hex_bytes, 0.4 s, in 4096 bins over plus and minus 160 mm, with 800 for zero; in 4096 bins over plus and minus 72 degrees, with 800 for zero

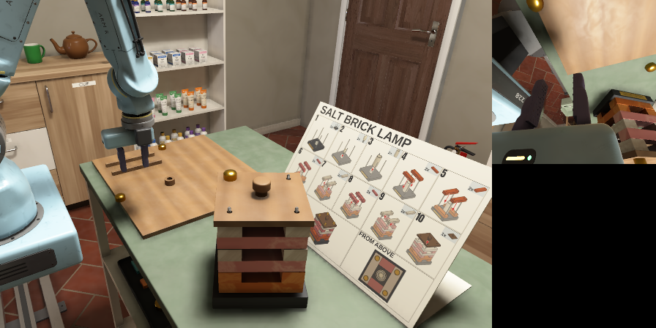R -230 398 773, 0 100 0, 87 0 49, 38. Base. Camera 544, 1 46 89, 100 -2 0

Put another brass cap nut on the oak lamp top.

AD96F2AD98027F97A5789800800800
